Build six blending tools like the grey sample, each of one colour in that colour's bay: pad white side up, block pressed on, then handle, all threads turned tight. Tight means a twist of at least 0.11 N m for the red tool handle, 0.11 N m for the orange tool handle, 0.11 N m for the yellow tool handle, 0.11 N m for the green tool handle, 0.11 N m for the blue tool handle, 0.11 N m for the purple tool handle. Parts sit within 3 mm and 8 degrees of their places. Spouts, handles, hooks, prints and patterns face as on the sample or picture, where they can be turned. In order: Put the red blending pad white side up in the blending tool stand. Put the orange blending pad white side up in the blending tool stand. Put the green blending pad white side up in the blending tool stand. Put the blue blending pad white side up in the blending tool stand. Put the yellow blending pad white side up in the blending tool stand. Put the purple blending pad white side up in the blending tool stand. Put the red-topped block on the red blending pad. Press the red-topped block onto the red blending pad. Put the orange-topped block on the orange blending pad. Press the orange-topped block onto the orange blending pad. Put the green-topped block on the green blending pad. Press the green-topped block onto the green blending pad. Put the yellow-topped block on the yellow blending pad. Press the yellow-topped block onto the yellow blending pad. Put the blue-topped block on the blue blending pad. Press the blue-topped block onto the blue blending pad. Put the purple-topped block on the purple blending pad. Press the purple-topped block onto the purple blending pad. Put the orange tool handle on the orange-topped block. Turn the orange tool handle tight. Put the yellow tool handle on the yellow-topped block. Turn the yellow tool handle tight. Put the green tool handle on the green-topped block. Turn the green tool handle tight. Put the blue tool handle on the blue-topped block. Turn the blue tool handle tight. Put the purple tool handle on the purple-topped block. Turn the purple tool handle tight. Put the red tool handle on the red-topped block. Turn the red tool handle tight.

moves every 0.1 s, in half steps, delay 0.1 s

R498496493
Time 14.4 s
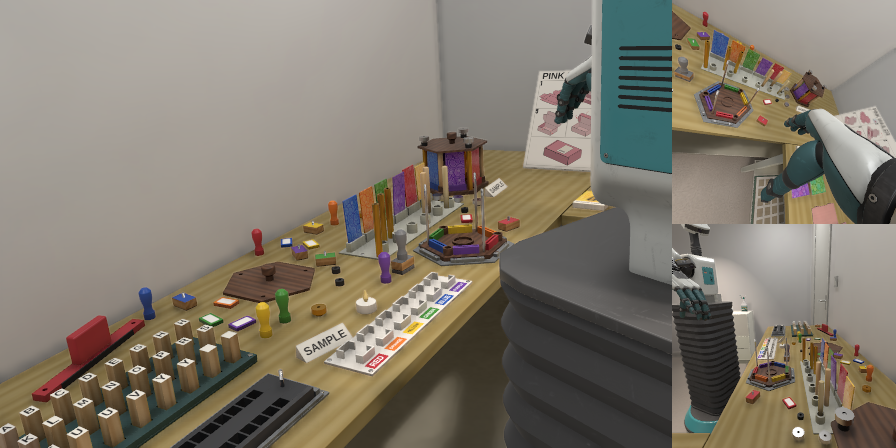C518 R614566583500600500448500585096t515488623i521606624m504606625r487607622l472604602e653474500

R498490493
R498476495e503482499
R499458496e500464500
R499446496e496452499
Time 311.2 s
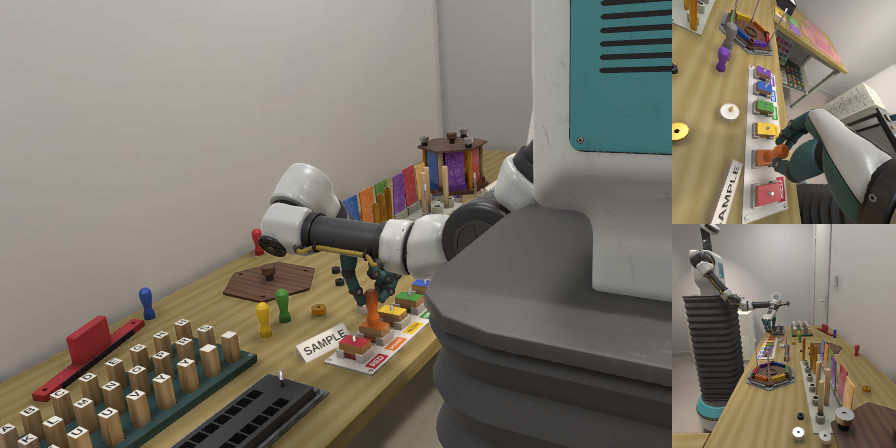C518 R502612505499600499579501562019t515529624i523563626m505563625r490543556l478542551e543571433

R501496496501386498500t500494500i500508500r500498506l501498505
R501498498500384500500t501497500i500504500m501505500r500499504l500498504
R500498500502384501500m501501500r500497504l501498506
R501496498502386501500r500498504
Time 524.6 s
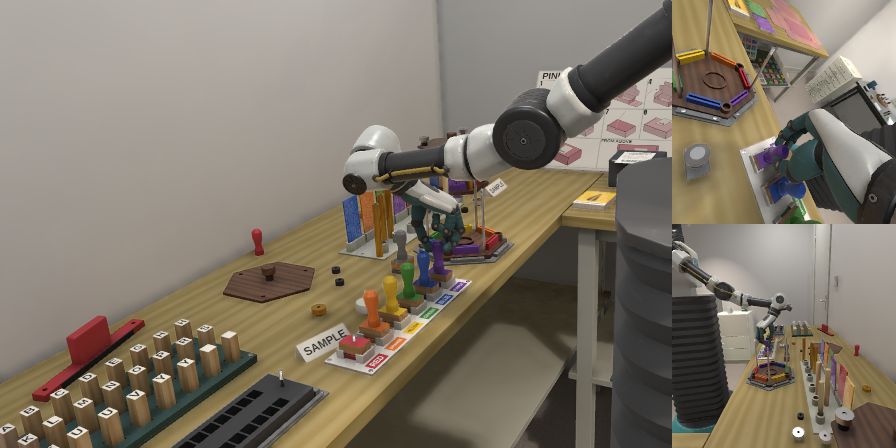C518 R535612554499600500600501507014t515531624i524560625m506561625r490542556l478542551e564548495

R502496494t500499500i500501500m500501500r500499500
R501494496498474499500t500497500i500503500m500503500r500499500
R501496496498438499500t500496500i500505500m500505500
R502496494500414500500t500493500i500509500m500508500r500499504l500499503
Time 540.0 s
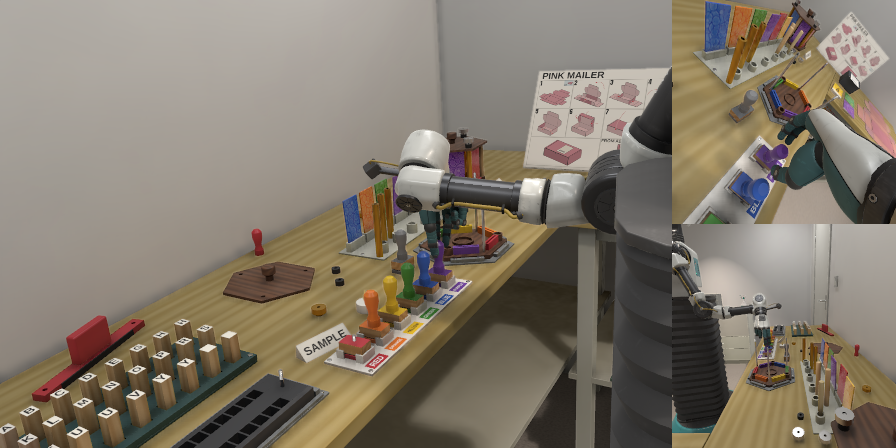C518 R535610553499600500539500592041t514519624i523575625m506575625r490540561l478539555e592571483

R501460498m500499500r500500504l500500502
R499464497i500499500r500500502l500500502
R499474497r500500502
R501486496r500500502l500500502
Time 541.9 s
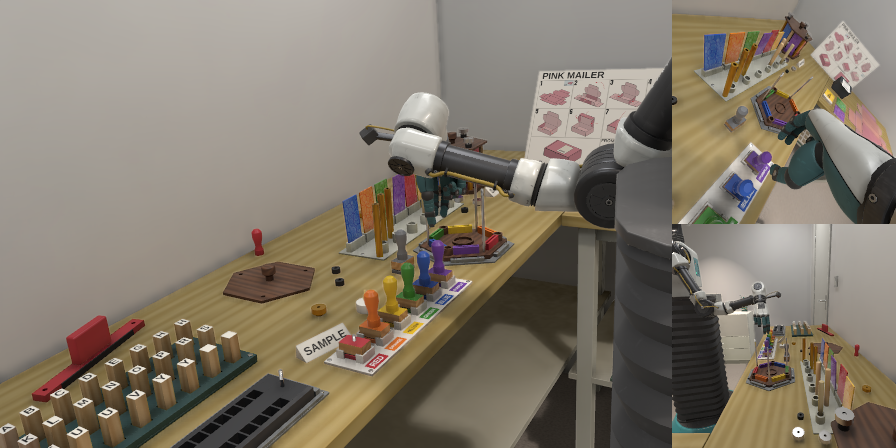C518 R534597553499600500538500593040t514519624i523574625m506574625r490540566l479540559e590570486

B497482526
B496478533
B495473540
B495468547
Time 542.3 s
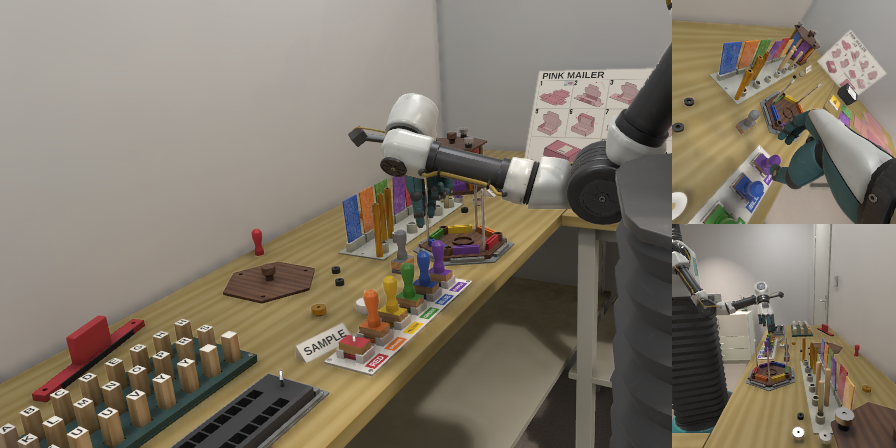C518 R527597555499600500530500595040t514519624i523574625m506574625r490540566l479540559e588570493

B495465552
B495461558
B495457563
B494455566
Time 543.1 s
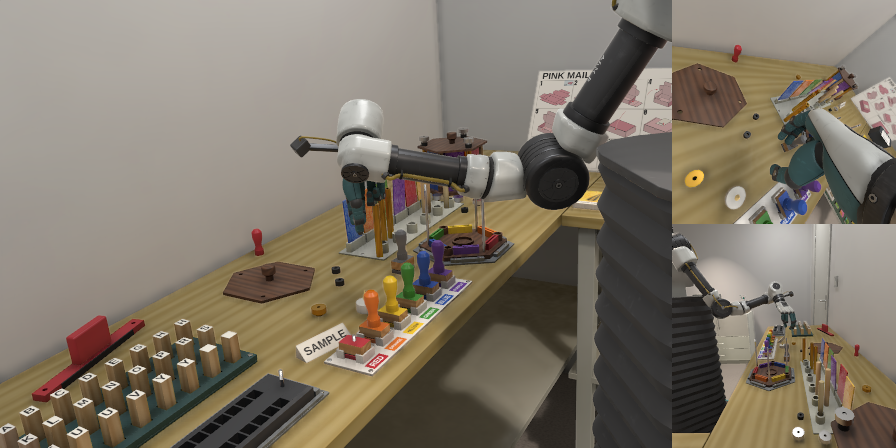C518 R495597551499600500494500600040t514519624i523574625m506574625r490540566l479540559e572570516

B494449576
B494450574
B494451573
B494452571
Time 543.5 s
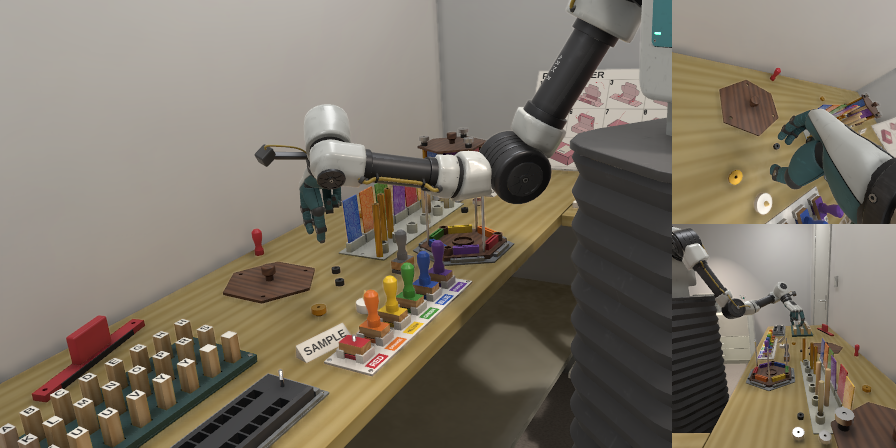C518 R476597544499600499472500596040t514519624i523574625m506574625r490540566l479540559e560570526

B494454568
B494456564
B495460559
B495463555
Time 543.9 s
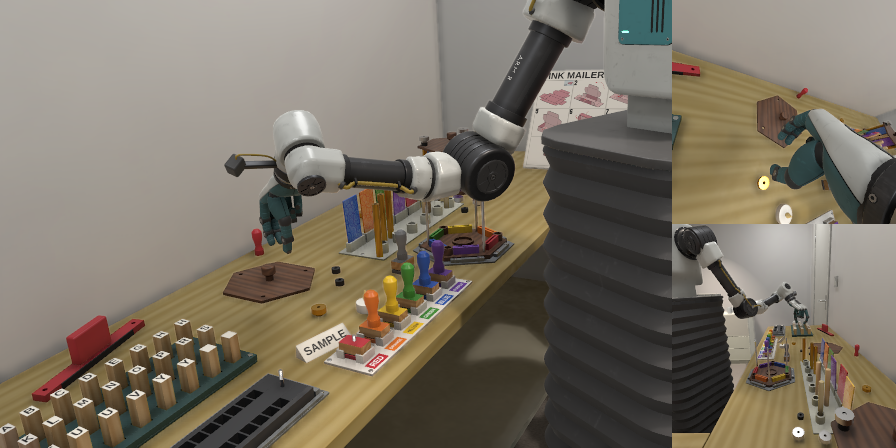C518 R461597534499600499454500589040t514519624i523574625m506574625r490540566l479540559e547570533

B495467549
B496471543
B497476536
B497481528
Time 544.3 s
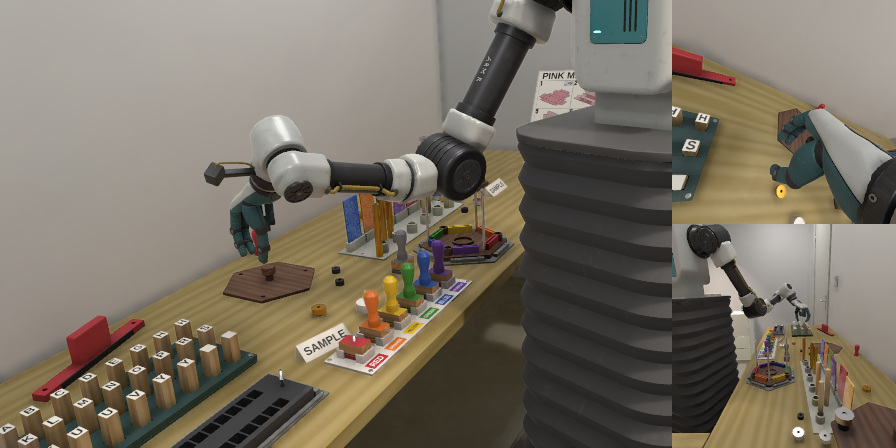C518 R452597525500600499442500581040t514519624i523574625m506574625r490540566l479540559e538570536

B497486521
B498491513
B499496506
hold
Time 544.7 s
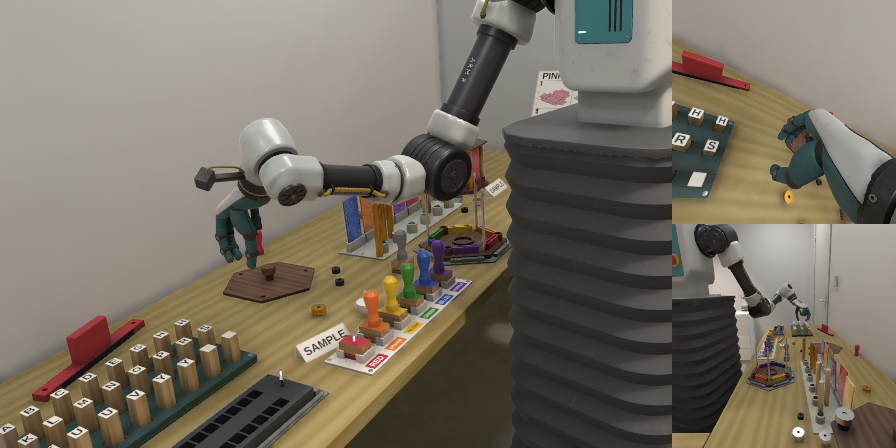C518 R449597522500600499438500578040t514519624i523574625m506574625r490540566l479540559e535570536

hold
hold
hold
R499500532499506502500
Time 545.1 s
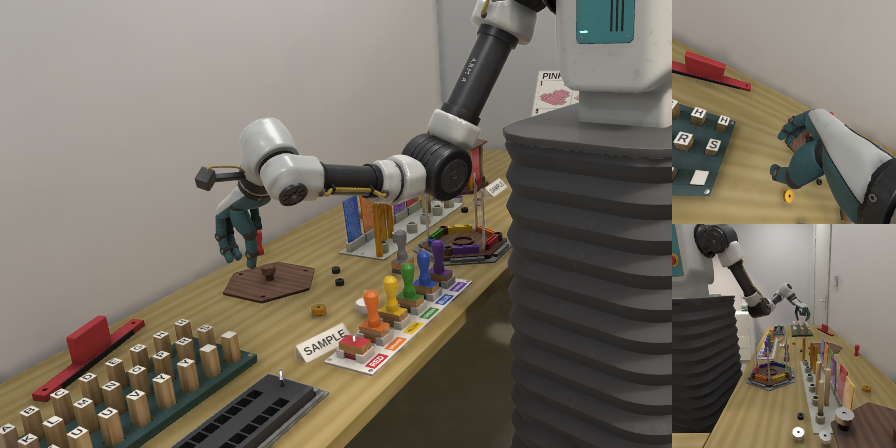C518 R449597521500600499438500578040t514519624i523574625m506574625r490540566l479540559e535570537

R497500563499512502500
R496500588499518504500
R497502603497522503500
R497504609497524503500
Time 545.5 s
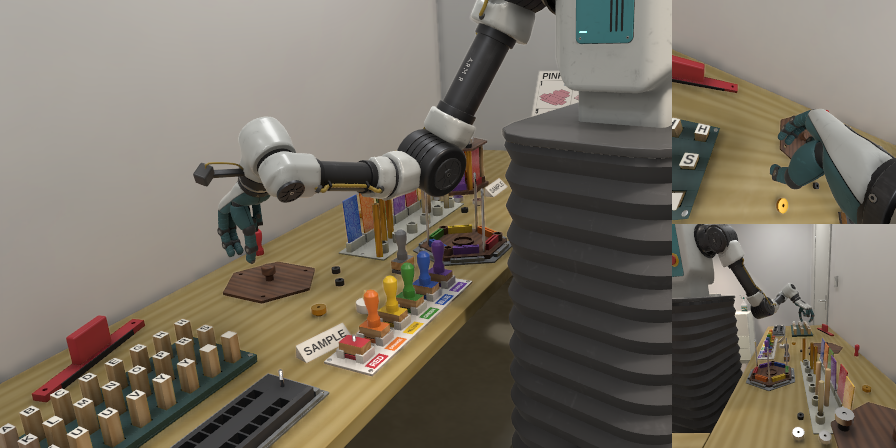C518 R448598535498600498446500584040t514519624i523574625m506574625r490540566l479539559e533569552

R495502609499524504500
R495502609499522504500
R495502611499522504500
R495502611501524504500
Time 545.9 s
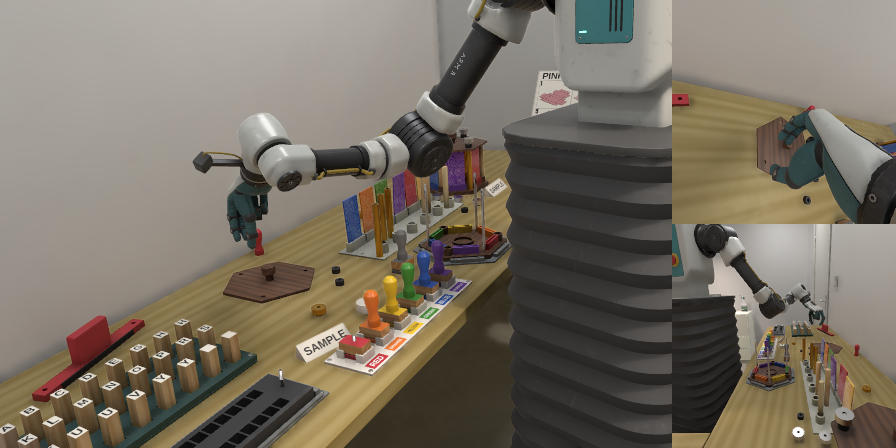C518 R447599558495600497460501592040t514519624i523574625m506574625r490540566l479540559e532562574

R493502608501524504500
R493502608499522504500
R495502611499522504500
R495502609501524504500
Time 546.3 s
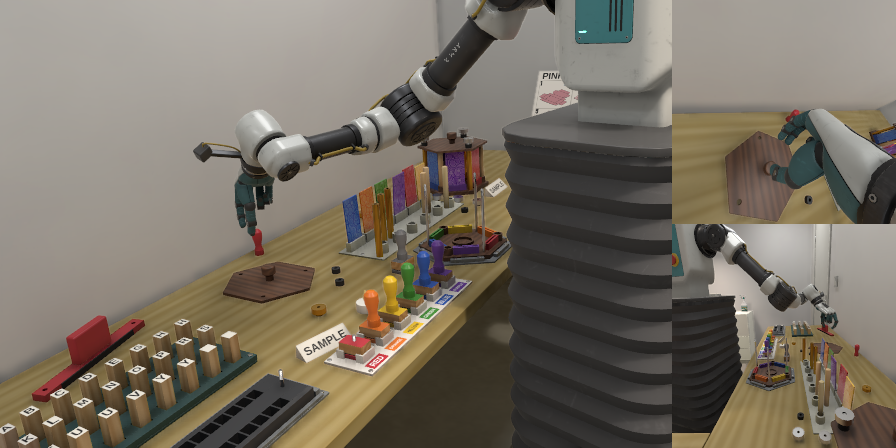C518 R445600579492600498475500597040t514519624i523574625m506574625r490540566l479539559e531553588

R495502609501524504500
R493504608501522504500
R493506608501522504500
R495518598501522504500
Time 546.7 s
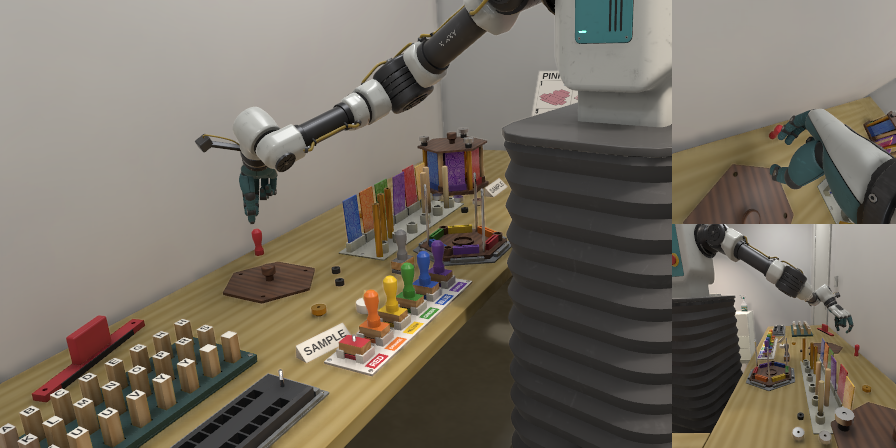C518 R443602605488599499493500600040t514519624i523574625m506574625r490540566l479540559e529538601

R496530588501520503500
R500540553501512503500
R502540518
R503526499
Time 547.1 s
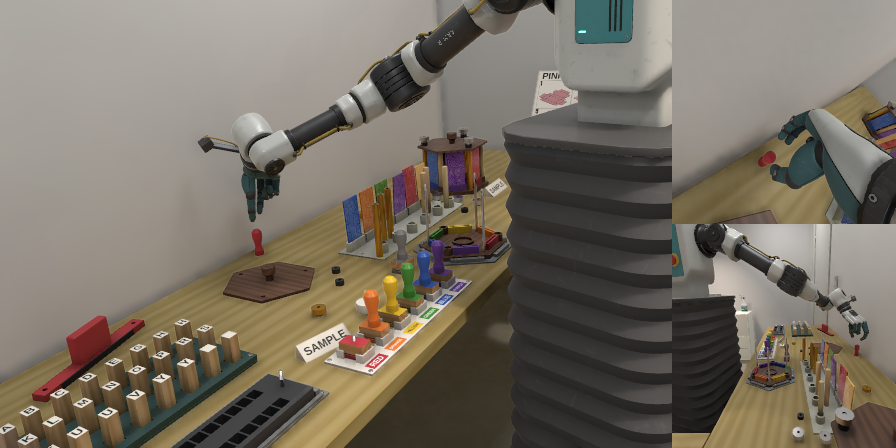C518 R442609621486599500505500600040t514519624i523574625m506574625r490540566l479540559e528543596

R502510494
hold
R503498497
hold
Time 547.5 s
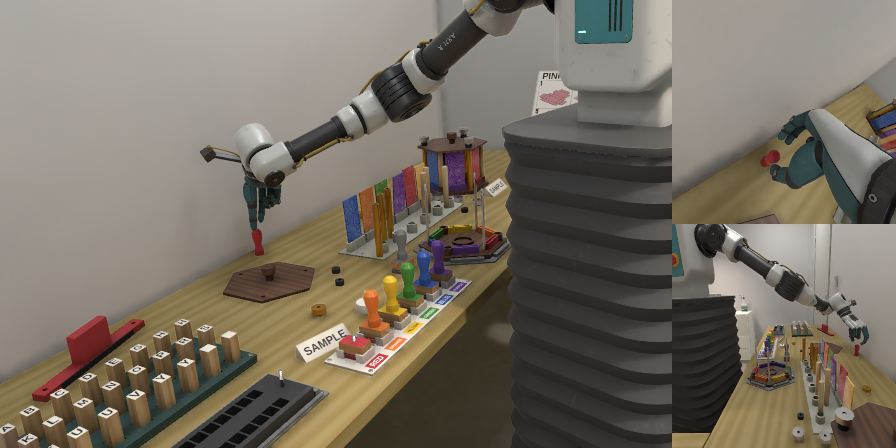C518 R442612621486599501505500600040t514519624i523574625m506574625r490540566l479540559e528545595

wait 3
R503494497
hold
hold
R503496497
hold
R503498499
R501512498
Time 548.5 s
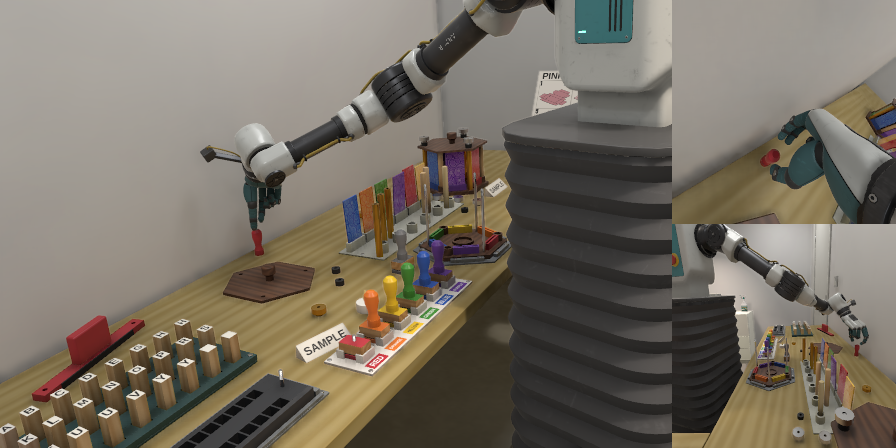C518 R442612621486599501505500600040t514519624i523574625m506574625r490540566l479540559e528545595

R499528497498500499500
R501534496
R503530497
R503518497
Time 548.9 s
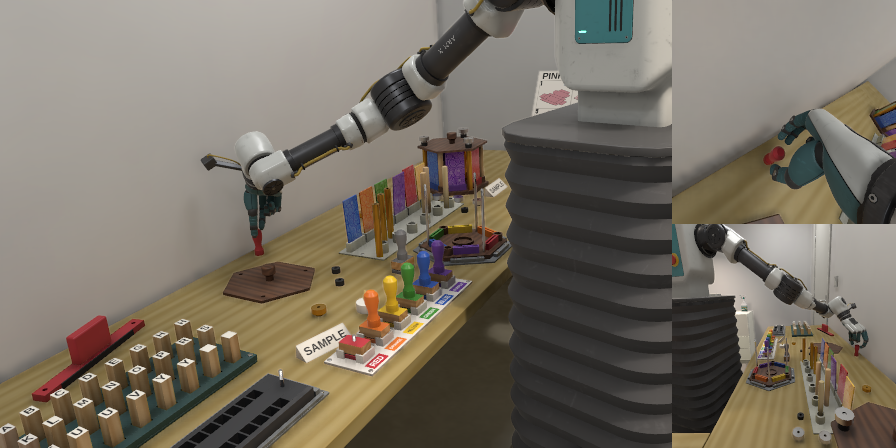C518 R442619621486599500505501600040t514519624i523574625m506574625r490540566l479540559e527549589

hold
hold
hold
hold
R503494499
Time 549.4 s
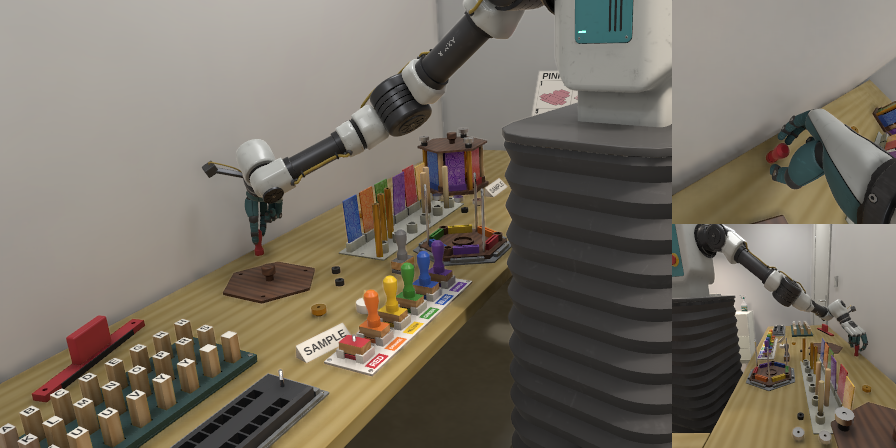C518 R442620621486599500505501600040t514519624i523574625m506574625r490540566l479540559e527550587

R502494501
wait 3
Rt501504500i500496500m500495500
hold
Rt501504500i500496500m500495500
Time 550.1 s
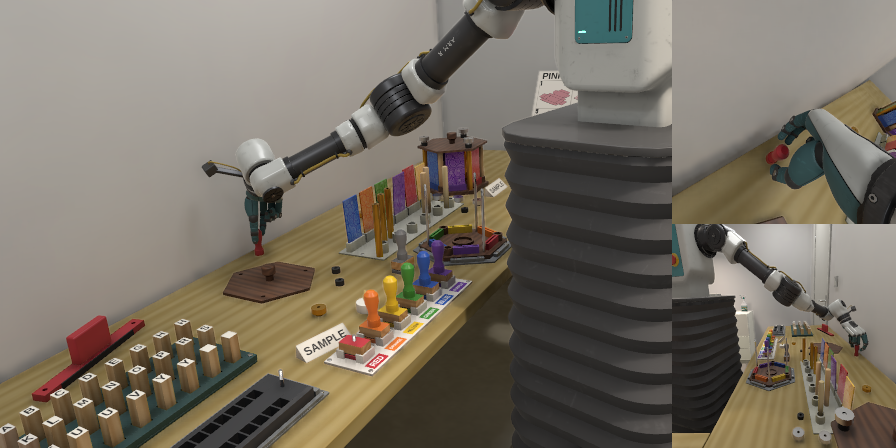C518 R442620621486599500505501600038t514520624i523573625m506573625r490540566l479540559e526550587

Rt500504500i500496500m500495500
Ri500496500m500495500
Rt500503500i500496500m500495500
Rt500503500i500496500m500495500
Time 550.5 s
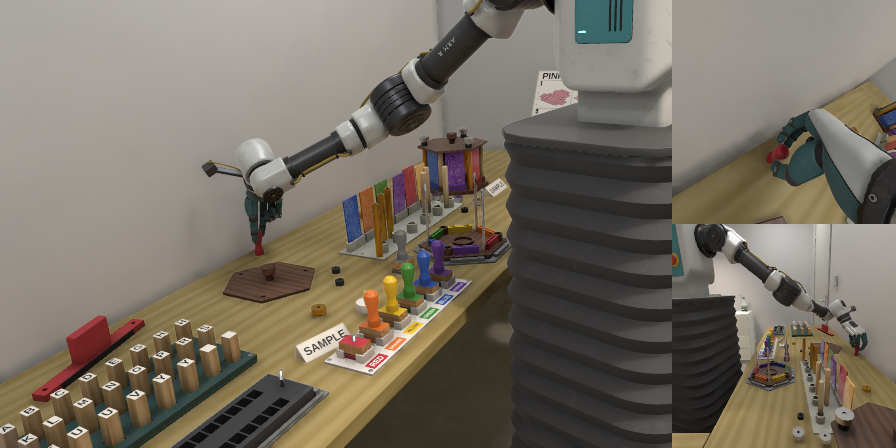C518 R442620621486599500505501600026t515525624i523567625m506565625r490540566l479540559e526550587

Rt500504500i500496500m500495500
Rt500504500i500496500m500495500
Rt500499500i500496500m500499500
Ri500496500
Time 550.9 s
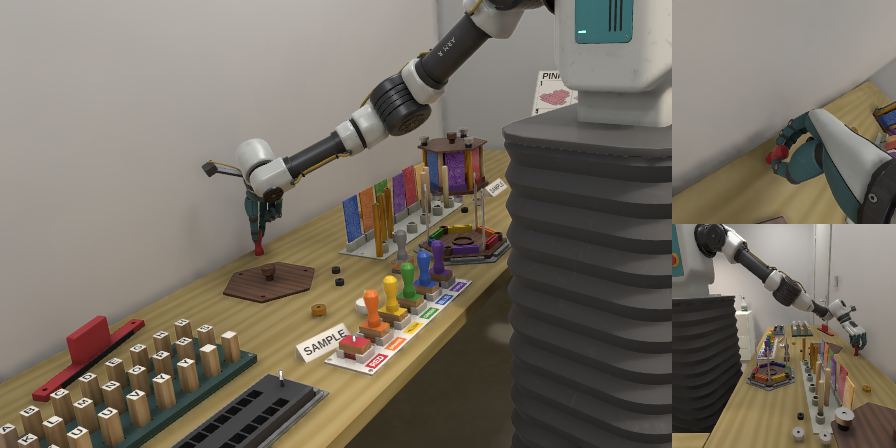C518 R442620621486599500505501600019t515528624i523562625m506561626r490540566l479540559e526550587

Ri500495500m500501499
Ri500495500
Rt500506499i500499499m500497499
Rt501514497i499497498m500494498r500500497l500500498
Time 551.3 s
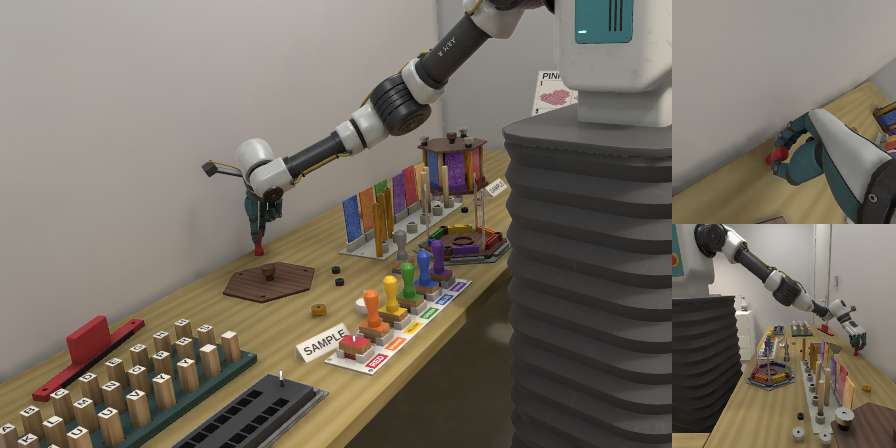C518 R442620621486599500505501600020t515525624i524558626m506562625r490540566l479540559e526550587

Rt501515497m499494498
Ri499494498m499494498r500500497l501500497
Rt501514496i499492497m499493497r500500497
Rt502516495i498491497m500491497r500500497l501501498
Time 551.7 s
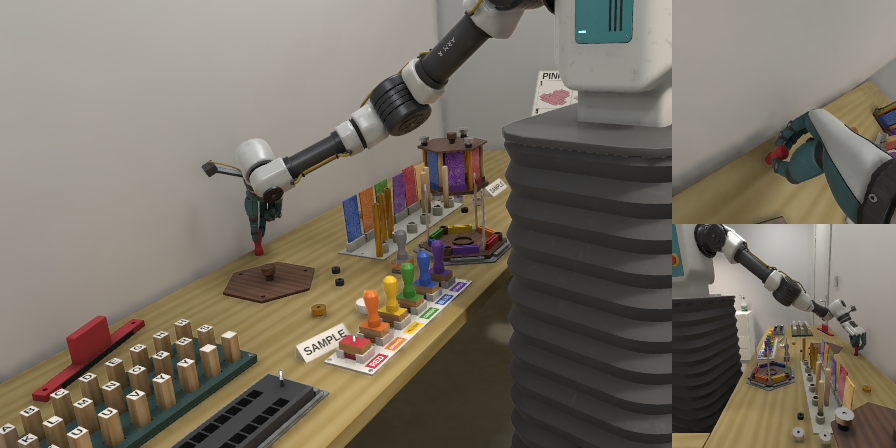C518 R442620621486599500505501600016t515529624i524559625m506560625r490540563l479540556e526550587

Ri498491497r500500497l500500498
Rr500500497l500500498
Rt501516495l500500498
Rr500501497l500501498
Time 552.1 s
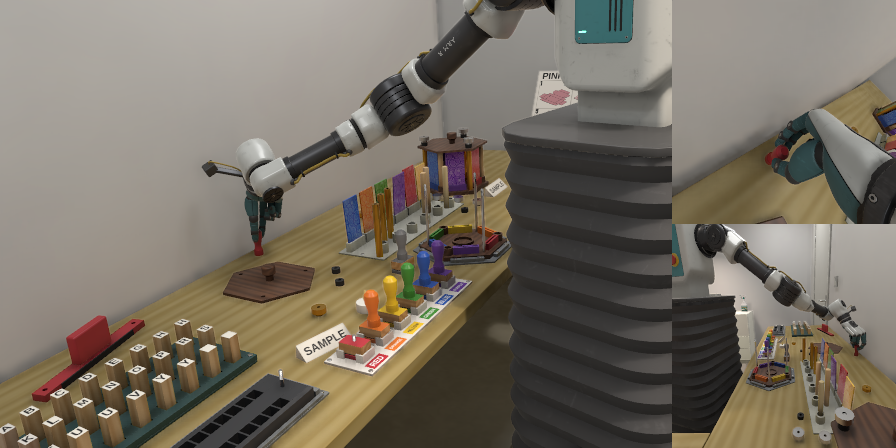C518 R442620621486599500505501600015t516529624i523559625m506559625r490540559l479540554e526550587

R503496497
hold
Rr500501499l500501498
hold
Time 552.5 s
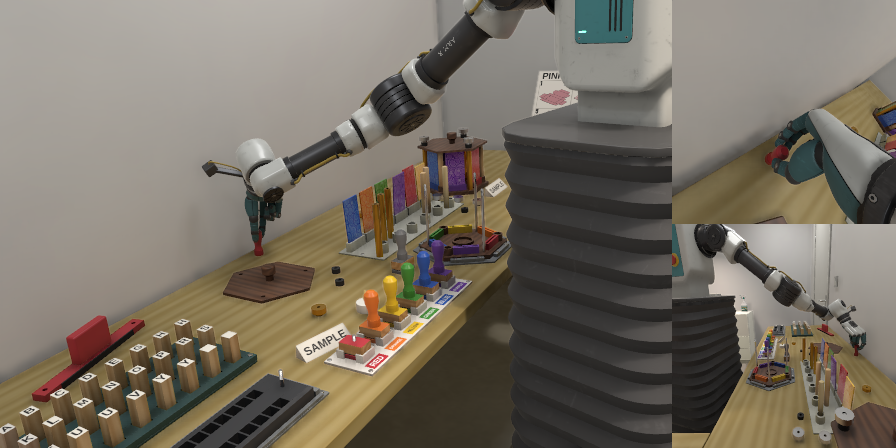C518 R442620621486599500505501600015t515529624i523559625m506559625r490542557l478542551e527550587

hold
R502472494500498500500r499501499
R498450489500490500500
R490444469500466500500t501518495m500491496
R483456447500444500500t500516495m500492496
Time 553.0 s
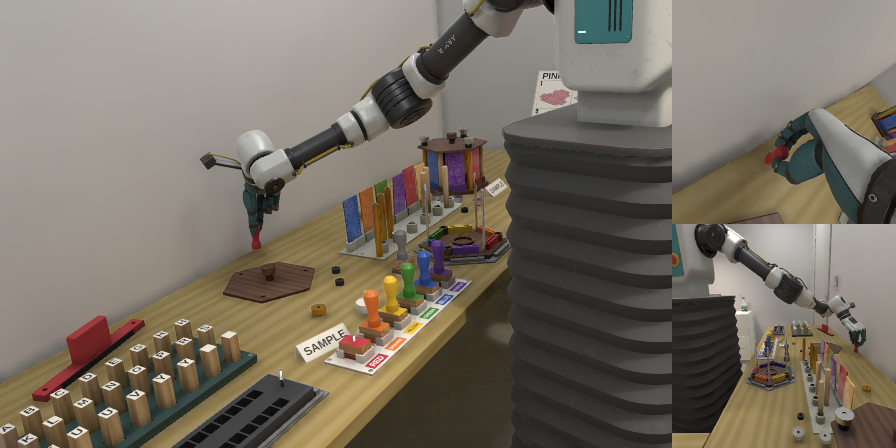C518 R440613618486599499494501600015t515529624i523559625m506560625r490542556l478542551e529545595

R481470434500432500500r500501500
R480480431500430500500t501519494i499491497m499491496
R482486432500430500500t502522493i498490496m499490495
R484488433498428499500t502524492i498489496m499488495
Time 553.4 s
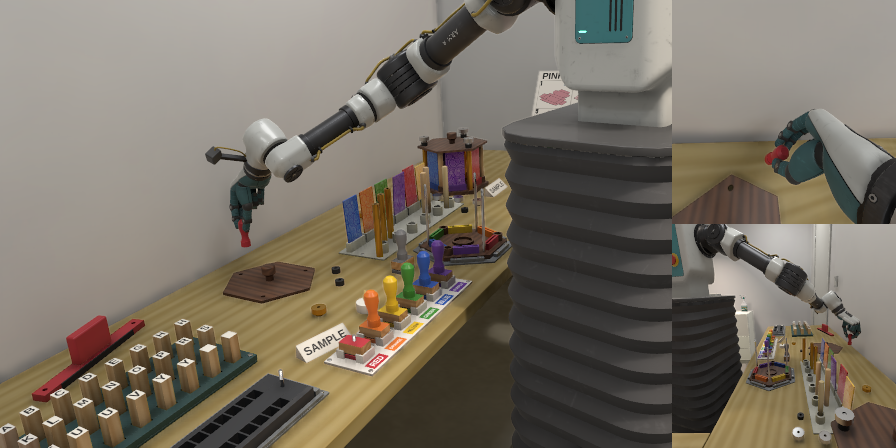C518 R436609604489599493447500585015t515529624i524559625m506559625r490543556l478542551e532538604

R486488431498428499500
R489488435500430500500
R492490433499430502500m500488494
R493488432499428502500
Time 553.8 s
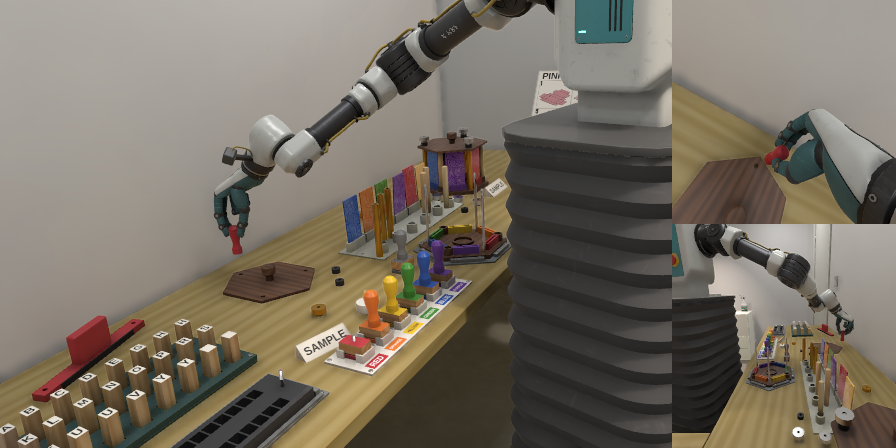C518 R434608590494599488412500547015t515529624i524559625m506559625r490543556l478542551e532532607

R496488433498430499500
R498488434498430499500
R501490439500434500500
R503490444500438500500
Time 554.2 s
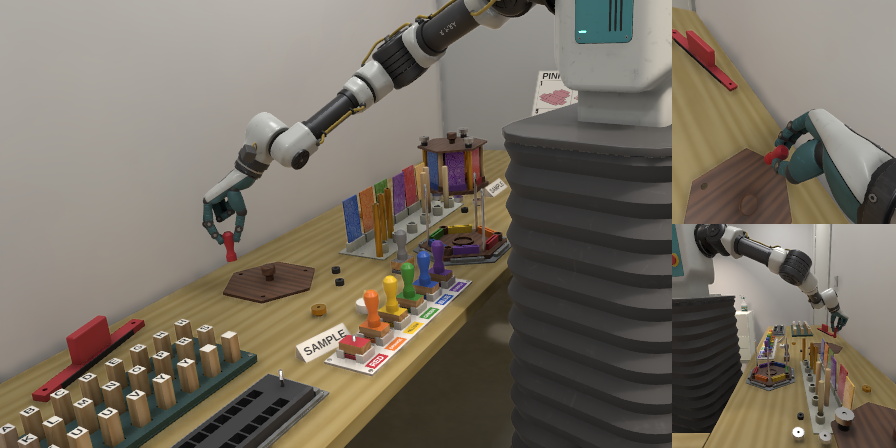C518 R433606576501599486400501499015t515529624i524559625m507559625r490543556l478542551e530530607

R506490443500440500500
R508490443500438500500
R511490440500436500500
R514490437500432500500
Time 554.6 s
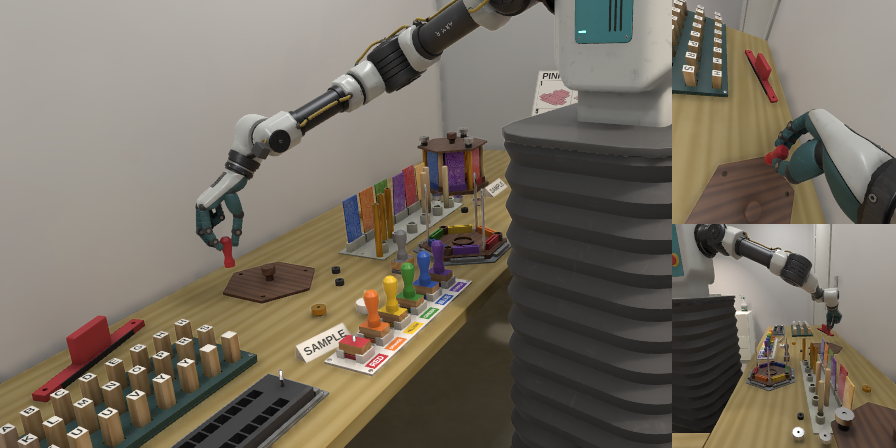C518 R434605566506599487408501461015t515529624i524559625m507559625r490543556l478542551e528532604

R515488433500430500500
R518488432500428500500t502522492i498490496m498489494
R520488431499428502500t502520494i498491497m498490495r500500499
R524490432499428502500t502517495i498492497m499491496
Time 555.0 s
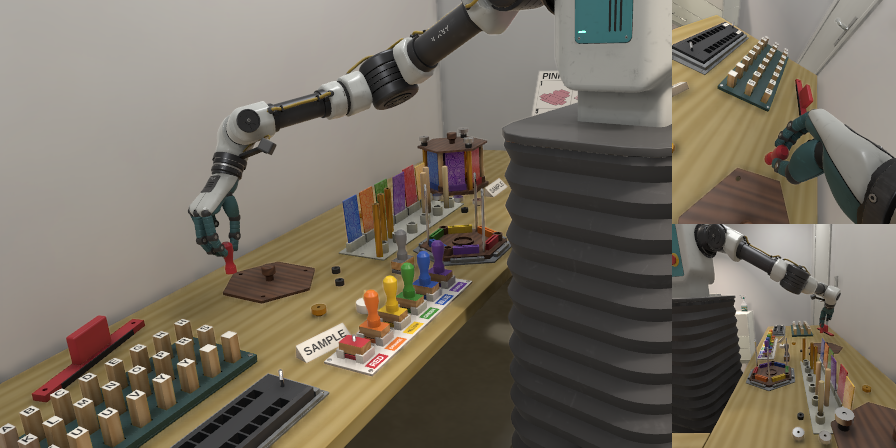C518 R437603551512599492443500418015t515529624i524559625m506559625r490543556l478542551e521540591

R528490434500428500500t502516495m500492496
R530488434500428500500t501517495m500491496
R532488435500428500500
R535490436502428501500t501520493i499490496m500490495
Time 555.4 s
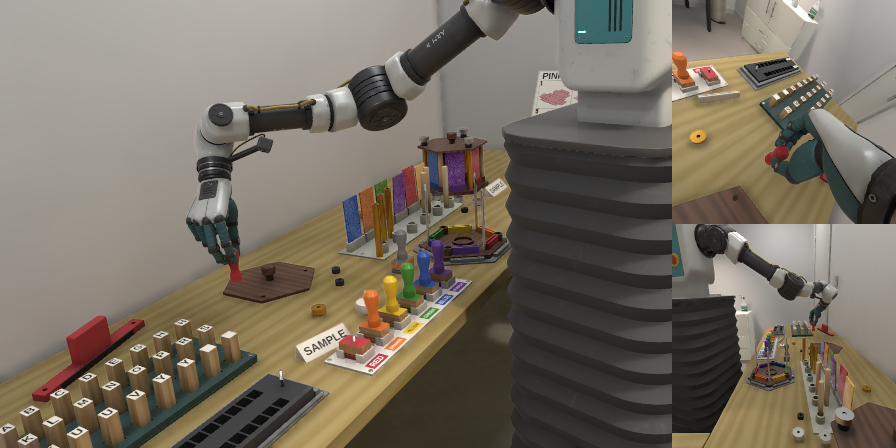C518 R443602537514599499492500400015t516529624i523559625m506559625r490543556l478542550e513545574

R537490439502432501500t501523492i499489496m500489495
R533490448503442499500t502524492i498489496
R526490463501458498500m499488494
R516494480500478500500t501522492i498490496m499489494
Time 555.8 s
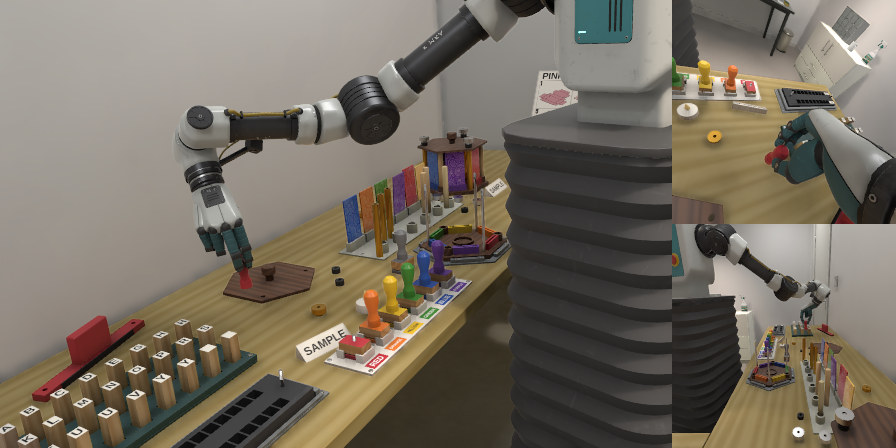C518 R449601526513599505533500406015t515529624i523559625m506559625r490543556l478542550e509547558

R508496496t501516495i499492497m500492496
hold
hold
hold
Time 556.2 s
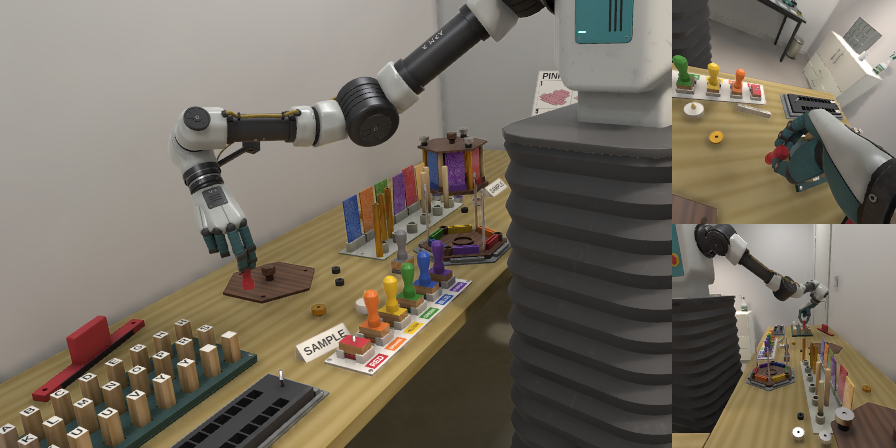C518 R449601526513599505536501407015t515529624i524559625m506559624r490543556l478542550e509547557

hold
R504496499
hold
hold
R504496501
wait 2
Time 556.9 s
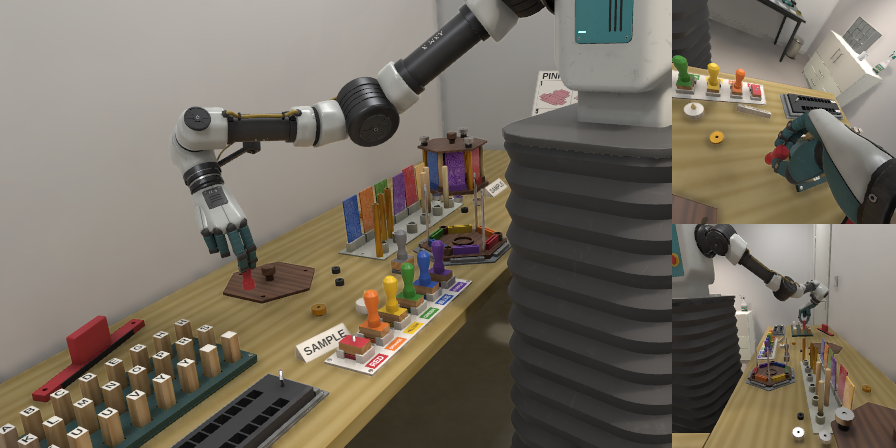C518 R449601526513599505536501407015t515529624i524559625m506559624r490543556l478542550e509547557

B499505500
B496514501
B493526502
B490537502
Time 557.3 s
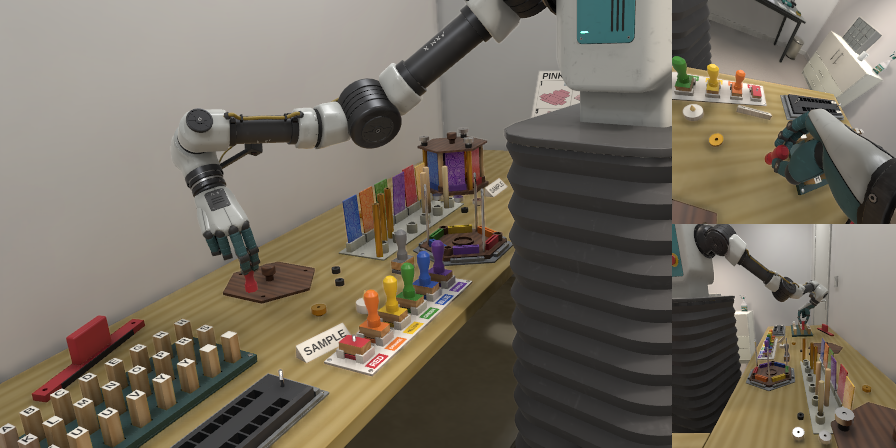C518 R453601523513599505536500407015t515529624i524559625m506559624r490543556l478542550e514547554

B488547503
B486553503
B485556503
B485556503
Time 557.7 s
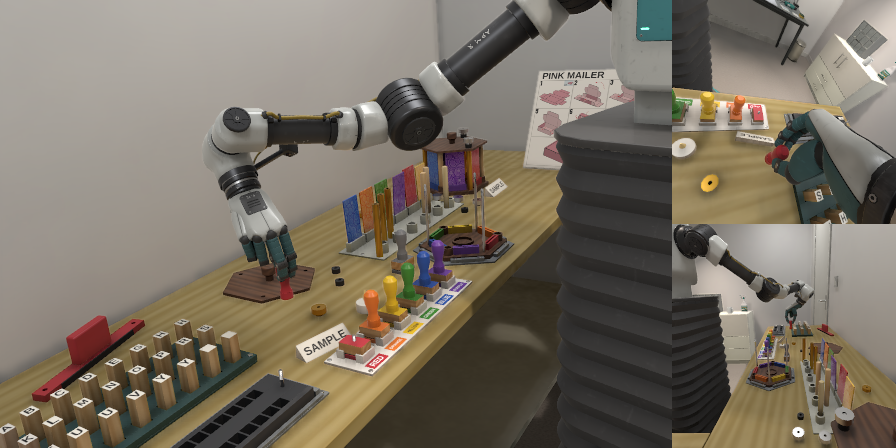C518 R469600510512599506537501407015t515529624i524559625m506559624r490543556l478542550e527547545

B486553504
B487547503
B490539502
B492529502
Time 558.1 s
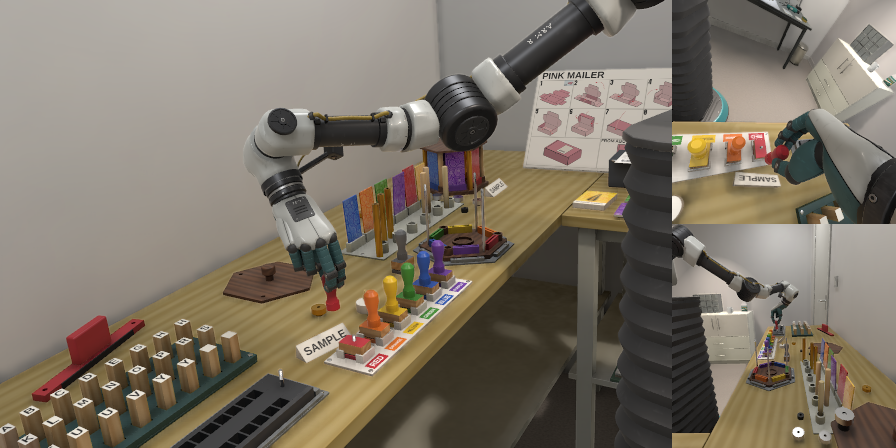C518 R489600495512599506538501407015t515529624i524559625m506559624r490543556l478542550e548547527

B495518501
hold
hold
hold
